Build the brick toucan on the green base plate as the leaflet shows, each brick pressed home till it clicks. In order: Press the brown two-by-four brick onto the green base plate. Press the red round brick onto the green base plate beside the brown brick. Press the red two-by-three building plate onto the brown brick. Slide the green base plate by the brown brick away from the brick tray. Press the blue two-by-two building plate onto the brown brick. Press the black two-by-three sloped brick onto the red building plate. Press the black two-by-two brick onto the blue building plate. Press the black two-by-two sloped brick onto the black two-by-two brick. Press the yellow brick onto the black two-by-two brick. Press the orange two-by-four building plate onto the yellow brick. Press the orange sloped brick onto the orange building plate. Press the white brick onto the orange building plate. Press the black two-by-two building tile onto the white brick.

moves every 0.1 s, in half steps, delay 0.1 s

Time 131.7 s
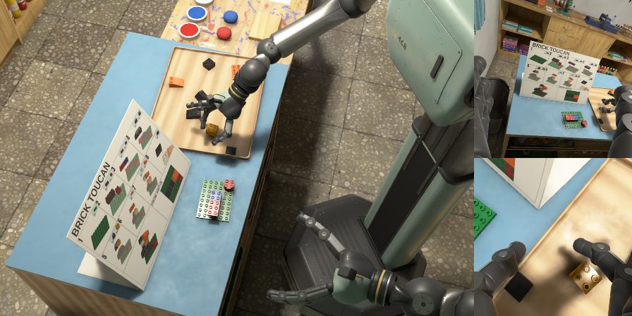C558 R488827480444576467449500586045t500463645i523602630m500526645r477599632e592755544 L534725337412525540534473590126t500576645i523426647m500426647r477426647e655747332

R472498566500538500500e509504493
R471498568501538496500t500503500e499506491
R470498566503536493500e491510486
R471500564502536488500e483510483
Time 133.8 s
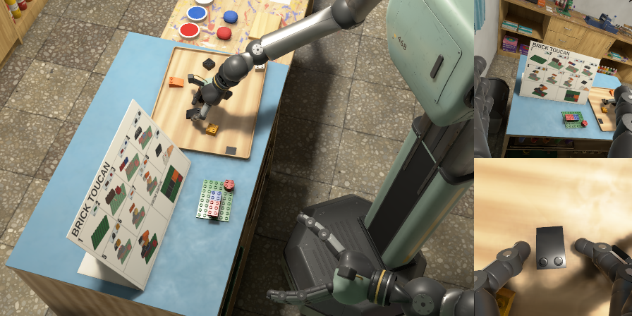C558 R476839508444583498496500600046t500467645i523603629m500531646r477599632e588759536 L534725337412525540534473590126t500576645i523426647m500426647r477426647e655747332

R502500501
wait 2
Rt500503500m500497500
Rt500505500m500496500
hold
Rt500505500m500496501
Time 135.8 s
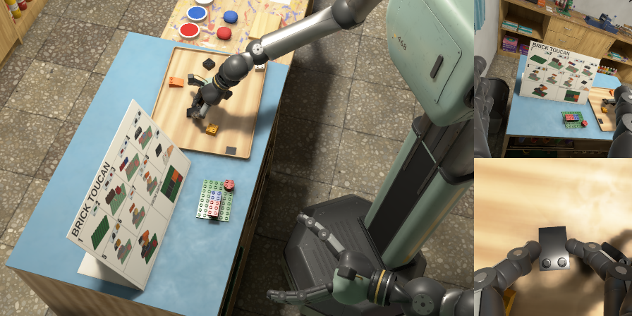C558 R476837508444583498496500600024t500478644i523595636m500521646r477591638e588759537 L534725337412525540534473590126t500576645i523426647m500426647r477426647e655747332

R501458503i500494504r500497502
R501464503t500506499i500495503m500495500
Rt500495503i500514489m500510506r500514489
Rt500498503m500507505
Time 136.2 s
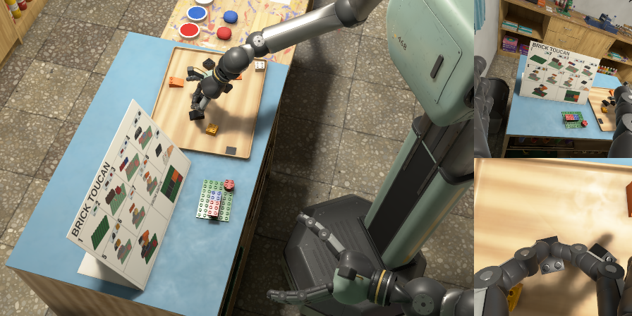C558 R476830508444583498496500600000t500488642i523587641m500504641r477588641e590758538 L534725337412525540534473590126t500576645i523426647m500426647r477426647e655747332

Rt500499502m500503504
Rt500502501
Rt500504501m500496501
Rt500504500m500495500
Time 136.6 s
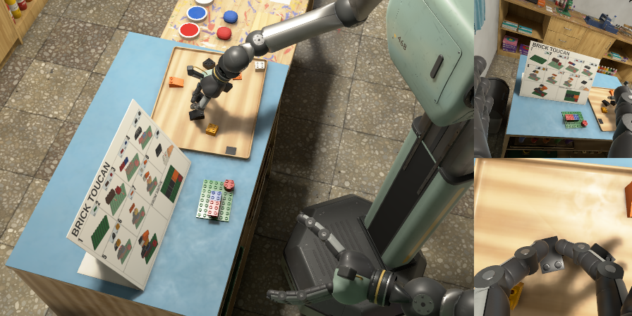C558 R476829508444583498496500600005t500487644i523602630m500509646r477602630e590758538 L534725337412525540534473590126t500576645i523426647m500426647r477426647e655747332

Rt500502500m500498500
Rt500496500m500506500
Rt500492500m500511500
Rt500489500m500514500
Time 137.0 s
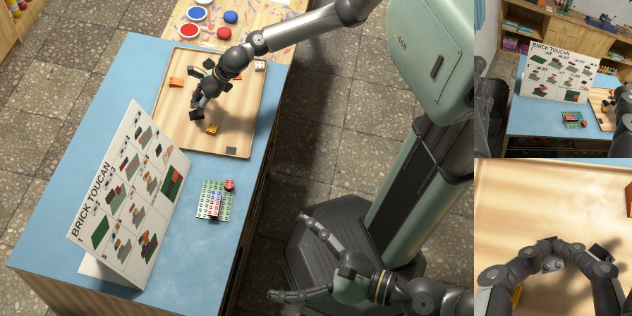C558 R476829508444583498496500600001t500489645i523603629m500507647r477603629e590758538 L534725337412525540534473590126t500576645i523426647m500426647r477426647e655747332

Rt500488500m500513500
Rt500487500m500513500
Rt500487500m500512500
hold
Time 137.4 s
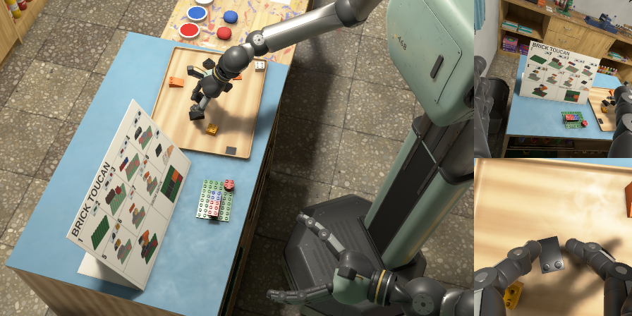C558 R476829508444583498496500600028t500477645i523603629m500523647r477603629e590758538 L534725337412525540534473590126t500576645i523426647m500426647r477426647e655747332

hold
hold
hold
hold
R508506501500494500500
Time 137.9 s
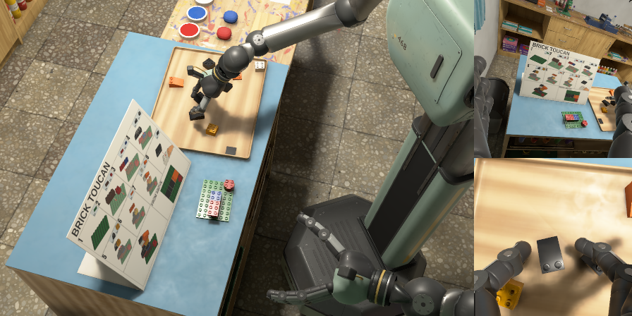C558 R476829508444583498496500600045t500467645i523603629m500531647r477603629e590758538 L534725337412525540534473590126t500576645i523426647m500426647r477426647e655747332

R513516499500490500500
R513526499500486500500
R511532498500482500500
R508534501500484500500
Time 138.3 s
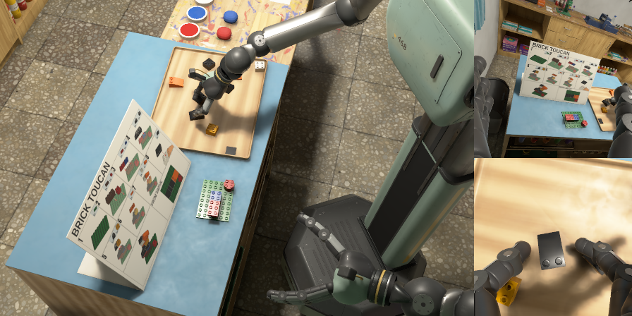C558 R477832507444583495491500600046t500467645i523603629m500531647r477603629e591758539 L534725337412525540534473590126t500576645i523426647m500426647r477426647e655747332

R506530500498490499500
R503522499
R503516499500498500500
R502508501
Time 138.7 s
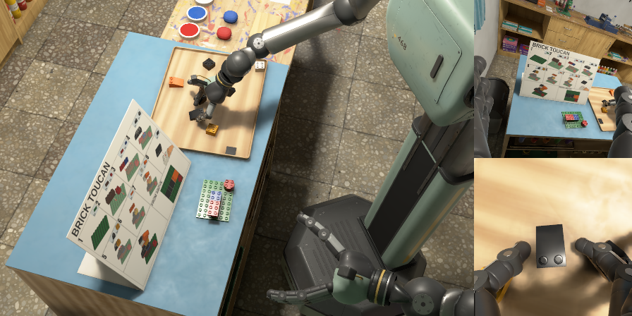C558 R478839507445583489481500598046t500467645i523603629m500531647r477603629e589758539 L534725337412525540534473590126t500576645i523426647m500426647r477426647e655747332

hold
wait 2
Rt500504500m500496500
Rt500505500m500495500
Rt500505500m500495500
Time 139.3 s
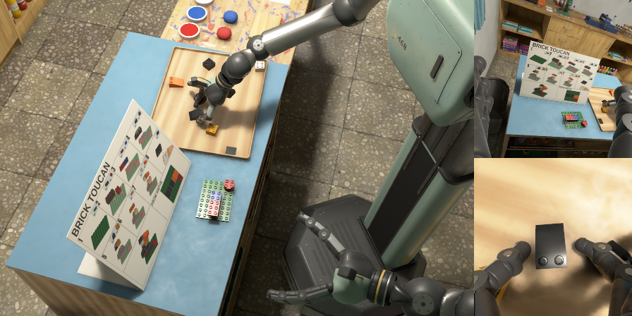C558 R478840507446583489481500598045t500468645i523603629m500530647r477603629e589758538 L534725337412525540534473590126t500576645i523426647m500426647r477426647e655747332

Rt500505500m500495500
Rt500505500m500495500
Rt500505500m500495500
Rt500505500m500495500
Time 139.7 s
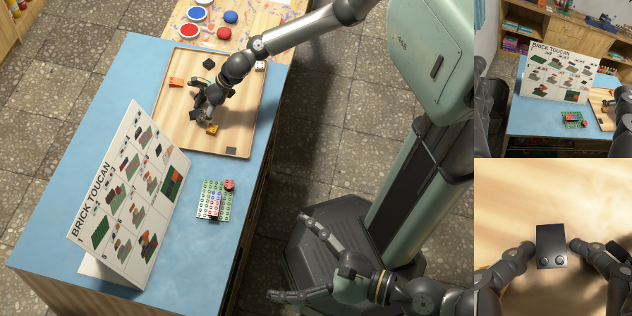C558 R478840507446583489481500598033t500473645i523603629m500524647r477603629e589758538 L534725337412525540534473590126t500576645i523426647m500426647r477426647e655747332

Rt500505500m500495500
Rt500507498i500499501m500489496r500499501
Rt500514494i500496503m500477490r500496503
Rt500521491i500493506m500468484r500493506
Rm500470485r500494505
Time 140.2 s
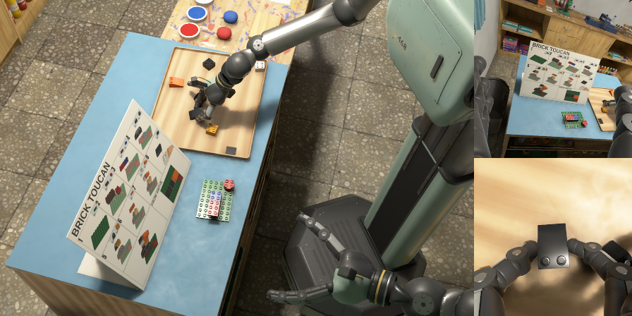C558 R478840507445583489481500598027t500477645i523602629m500521647r477602630e589758538 L534725337412525540534473590126t500576645i523426647m500426647r477426647e655747332

R502496501t500521492i500494505m500469486r500494505
R502488501i500494505r500494505
R502478501i500493505r500493505
R501470503
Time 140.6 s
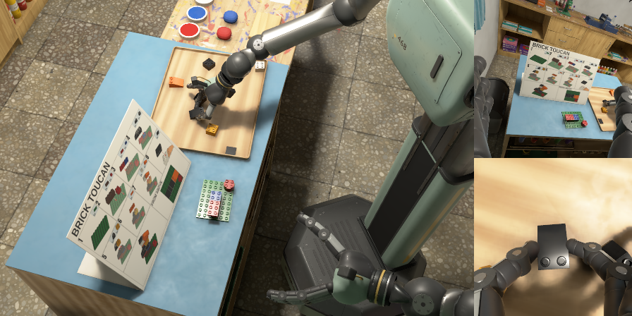C558 R478839507445583489481500598025t500477644i523594636m500520646r477594636e589758539 L534725337412525540534473590126t500576645i523426647m500426647r477426647e655747332

R502464501e503492514
R502458501r500497502e502490516
R502466501
R499482502
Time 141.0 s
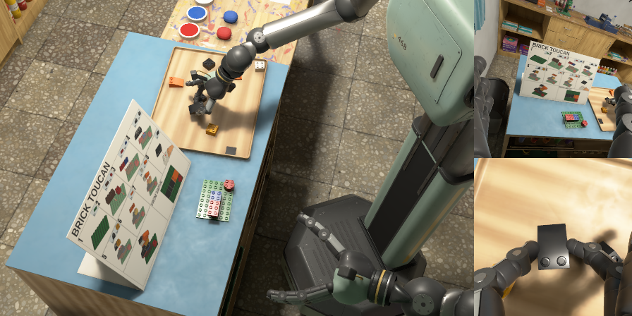C558 R478833507445583489481500598025t500477644i523587642m500520646r477589640e590756541 L534725337412525540534473590126t500576645i523426647m500426647r477426647e655747332

hold
hold
hold
R511498483499492502500
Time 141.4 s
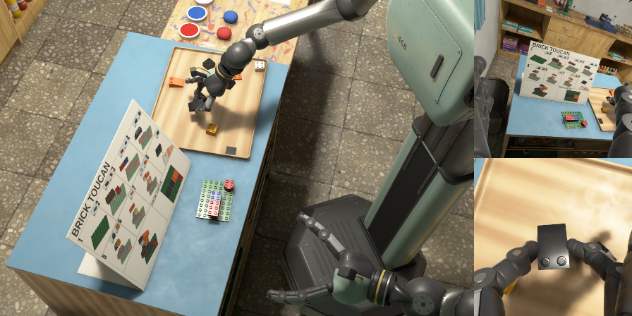C558 R478830507446583489481500598025t500477644i523586642m500520646r477587641e590756542 L534725337412525540534473590126t500576645i523426647m500426647r477426647e655747332

R518498464499484504500
R527498446498476506500
R530496432498470506500
R534496423498466506500e502496507
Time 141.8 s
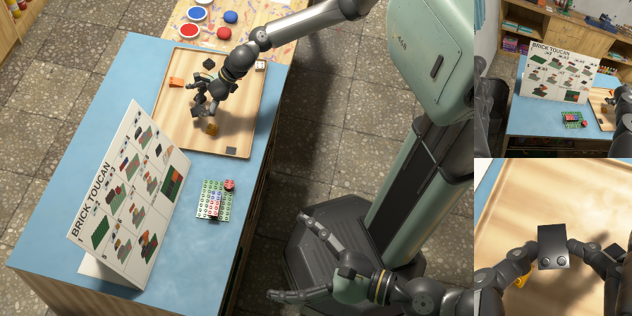C558 R481830502445582485473500596025t500477644i523586642m500520646r477587641e592756542 L534725337412525540534473590126t500576645i523426647m500426647r477426647e655747332

R535496419498464506500
R537496420499464504500
R535496421497464501500
R534494419497464501500
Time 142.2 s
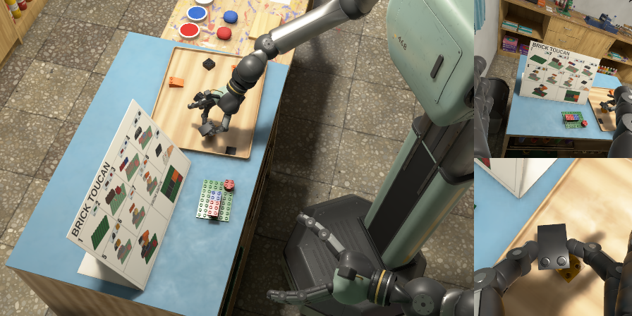C558 R489829482449580468447499585025t500478644i523586642m500520646r477587641e593756543 L534725337412525540534473590126t500576645i523426647m500426647r477426647e655747332

R534496417497462501500
R529496415500462500500e463506486
R518494415500464500500e450508479
R506494412501464498500
